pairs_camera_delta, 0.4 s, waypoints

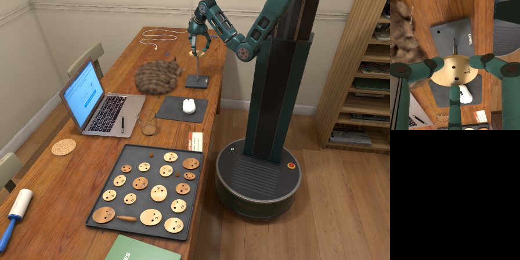R 15 -414 1414, 2 75 67, 64 50 -58, 49, tips 0 -27 152, 28 16 152, -34 20 153. Base. Camera 827, -2 -75 -67

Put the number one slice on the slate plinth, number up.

position x=+1 y=+36 z=+32 rotation rx=+0.0 ry=-0.4 rz=-0.3 grip=-15 thumb thumb_x=+0 thumb_y=+9 thumb_z=-3 index index_x=-9 index_y=-5 index_z=-3 middle middle_x=+13 middle_y=-7 middle_z=-4 | base forward=+0 left=+0 turn_left=+0.0
